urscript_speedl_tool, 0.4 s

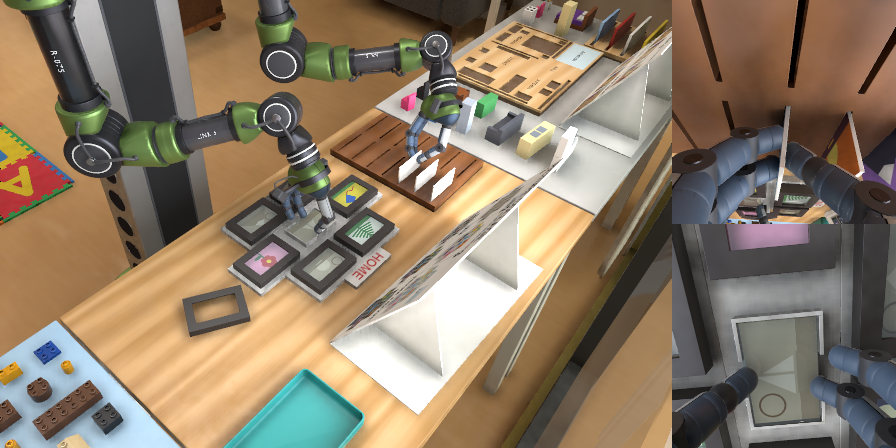R -28 801 806, -1 100 1, -76 -2 65, 41, tips 0 -27 146, 12 38 146, -12 25 148. L 217 788 1010, -37 82 -44, 76 -1 -65, 0, tips 0 6 144, 12 -7 146, -12 -7 146. Base. Camera 839, 2 71 71, 100 -4 0

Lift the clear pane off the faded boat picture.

speedl(in_tool([0.001, 0.000, -0.011, 0.00, 0.00, 0.00]), a=5) # right
rq_move(185) # right
set_thumb([0.000, -0.029, 0.007]) # right
set_index([0.000, 0.000, 0.000]) # right
set_middle([0.000, 0.053, 0.019]) # right
speedl(in_tool([-0.008, 0.001, -0.009, 0.00, 0.00, 0.00]), a=5) # left
rq_move(255) # left
set_thumb([0.000, 0.000, 0.000]) # left
set_index([0.000, 0.000, 0.000]) # left
set_middle([0.000, 0.000, 0.000]) # left
set_base([0.000, 0.000, 0.000])
